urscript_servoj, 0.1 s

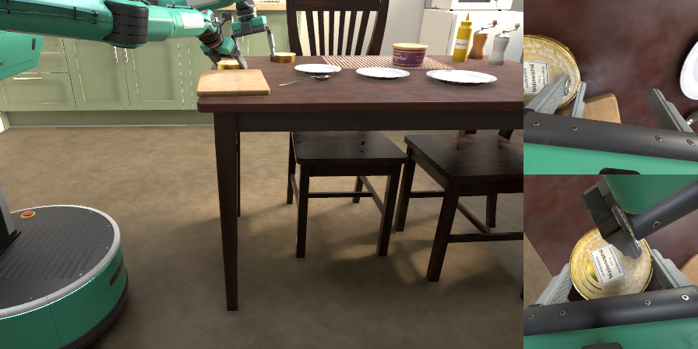R joints 80 -19 -91 51 67 -42 20, 655 370 770, 38 60 -71, 84 -54 -1, 100. L joints 74 43 -63 75 72 -89 100, 743 348 803, 21 -6 -98, 93 -29 22, 110. Torso joints 453. Camera 713 -1059 1021, 3 90 -43, 100 -3 0
servoj([1.3971, -0.3372, -1.5868, 0.8984, 1.1681, -0.7395, 0.3572]) # right
rq_move(23) # right
servoj([1.2960, 0.7566, -1.1072, 1.3148, 1.2577, -1.5566, 1.7530]) # left
rq_move(0) # left
set_torso([0.453])

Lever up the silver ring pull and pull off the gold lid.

servoj([1.3954, -0.3399, -1.5860, 0.8976, 1.1745, -0.7419, 0.3505]) # right
rq_move(46) # right
servoj([1.2921, 0.7665, -1.1066, 1.3298, 1.2629, -1.5692, 1.7582]) # left
rq_move(51) # left
